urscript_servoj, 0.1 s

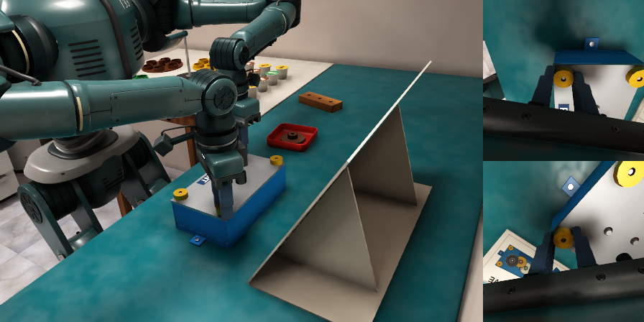R joints 91 30 -100 100 -90 80 -164, 447 -97 81, -1 1 -100, -81 59 1, 26. L joints 88 35 -97 122 -96 84 164, 350 95 81, 0 0 -100, 97 -23 0, 26. Torso joints 411. Base. Camera 806 -548 487, -50 72 -49, 84 54 -7
servoj([1.5945, 0.5285, -1.7484, 1.7432, -1.5647, 1.4023, -2.8681]) # right
rq_move(194) # right
servoj([1.5313, 0.6157, -1.6944, 2.1254, -1.6744, 1.4651, 2.8558]) # left
rq_move(195) # left
set_torso([0.411])
set_base([0.000, 0.000, 0.0000])

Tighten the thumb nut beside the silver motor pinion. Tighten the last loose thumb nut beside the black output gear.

servoj([1.5967, 0.5237, -1.7592, 1.7429, -1.5695, 1.3972, -2.6092]) # right
rq_move(255) # right
servoj([1.5312, 0.6145, -1.7025, 2.1236, -1.6791, 1.4581, 2.6032]) # left
rq_move(255) # left
set_torso([0.413])
